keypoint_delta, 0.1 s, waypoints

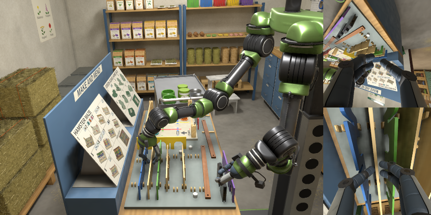R -82 757 1077, 10 100 -1, 99 -10 -4, 10, tips 0 -14 145, 12 13 147, -12 13 147. L 180 592 732, -46 73 50, -67 8 -74, 13, tips 0 15 146, 12 -14 146, -12 -15 147. Base. Camera 1710, -2 40 91, 100 4 0

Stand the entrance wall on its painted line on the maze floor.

R497500500511499501492501502t500505500i500493500m500493500 L500500500497501497503500504t500500500i500499500m500500500 B500500500
